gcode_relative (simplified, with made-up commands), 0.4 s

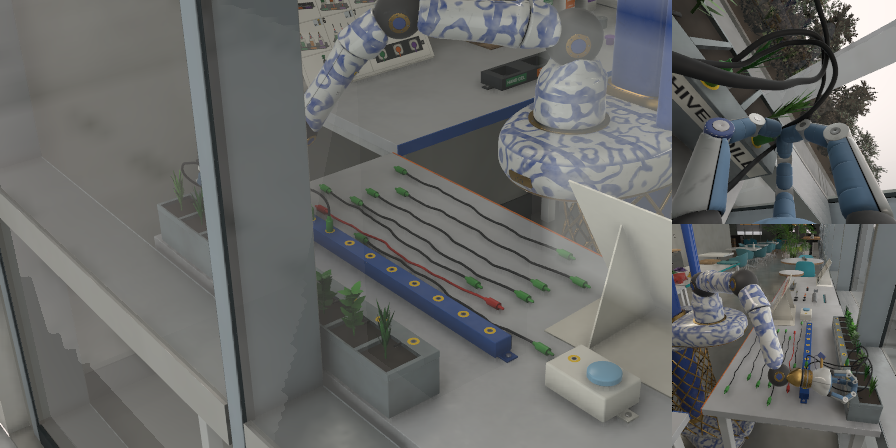R 716 -335 117, 99 9 -13, 14 -86 50, 1, tips 0 -12 133, 0 4 133, -8 5 133. Base. Camera 1569 1372 1013, -50 -73 -47, -81 58 -5

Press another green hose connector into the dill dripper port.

G91 G1 X-0.4 Y0.0 Z7.0 A0.0 B0.0 C0.0 S40.4
M100 (thumb) 0.0 -20.4 1.7
M100 (index) 27.3 13.3 0.5
M100 (middle) -16.3 8.9 1.8
